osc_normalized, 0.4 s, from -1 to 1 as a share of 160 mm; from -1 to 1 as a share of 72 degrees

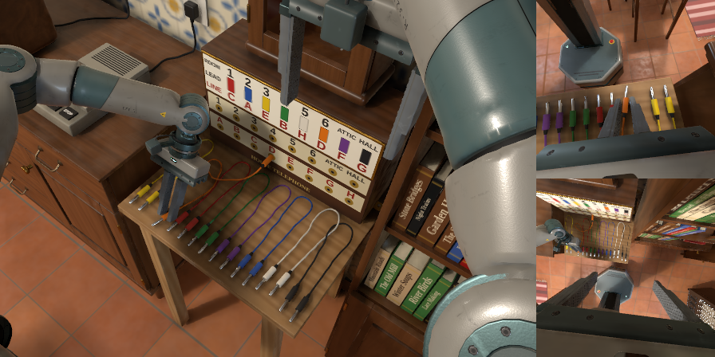R 530 -60 550, 0 0 -100, 6 -100 0, 128. L 502 310 17, -46 -2 -89, -6 100 0, 20. Base. Camera 183 -230 917, 48 37 -79, 64 -77 3

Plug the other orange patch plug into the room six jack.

[0.000, 0.000, 0.000, 0.000, 0.000, 0.000, -1.00, 0.006, 0.004, 0.003, 0.000, 0.000, 0.000, 1.00, 0.000, 0.000, 0.000]
